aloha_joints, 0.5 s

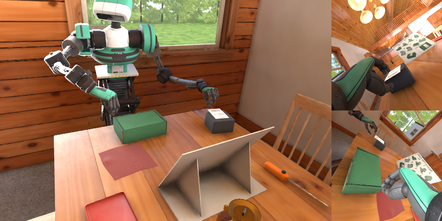R joints 80 31 -62 56 104 -67 -57, 657 -127 155, 7 15 -99, 32 93 17, 0, tips 15 42 124, 24 52 125, 6 50 125, -10 41 60, -21 40 54. L joints 6 22 26 91 95 -33 -71, 574 444 90, 77 -10 -63, -63 7 -78, 34, tips 15 -23 124, 24 -72 125, 6 -72 125, -10 -40 66, -21 -39 60. Torso joints 222. Base. Camera 1580 -227 607, -84 33 -44, 35 94 4
[0.096, 0.382, 0.460, 1.590, 1.655, -0.571, -1.245, 0.36, 0.015, -0.023, 0.124, 0.024, -0.072, 0.125, 0.006, -0.072, 0.125, -0.010, -0.040, 0.066, -0.021, -0.039, 0.060, 1.392, 0.535, -1.076, 0.982, 1.809, -1.162, -1.000, 0.00, 0.015, 0.042, 0.124, 0.024, 0.052, 0.125, 0.006, 0.050, 0.125, -0.010, 0.041, 0.060, -0.021, 0.040, 0.054, 0.222, 0.000, 0.000, 0.000]

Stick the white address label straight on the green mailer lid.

[0.230, 0.362, 0.415, 1.453, 1.671, -0.571, -1.341, 0.36, 0.015, -0.022, 0.124, 0.024, -0.071, 0.125, 0.006, -0.072, 0.125, -0.010, -0.040, 0.066, -0.021, -0.040, 0.060, 1.391, 0.535, -1.075, 0.982, 1.809, -1.162, -1.000, 0.00, 0.015, 0.046, 0.123, 0.023, 0.049, 0.124, 0.006, 0.048, 0.124, -0.010, 0.041, 0.060, -0.021, 0.040, 0.054, 0.222, 0.000, 0.000, -0.001]
